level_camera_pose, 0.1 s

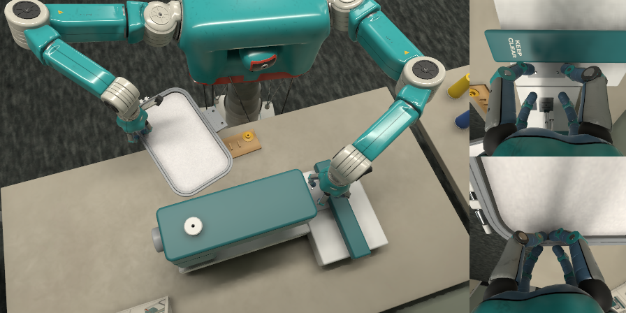R -268 917 451, -4 100 6, -20 5 -98, 17, tips 0 -11 122, 12 0 122, 0 20 122, -20 0 122. L 283 924 272, 0 100 0, 88 0 -47, 56, tips 0 35 123, 35 0 123, 0 -35 123, -35 0 123. Base. Camera 1066, 2 93 37, 100 -2 0
R433729363496600506480505402017t500500500i500500500m500500500r500500500 L571731318500600500588500453056t500500500i500500500m500500500r500500500 B500500500

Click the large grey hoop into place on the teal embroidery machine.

R447728364496600507479506402002t500525481i464501467m500463471r538501470 Li501500500
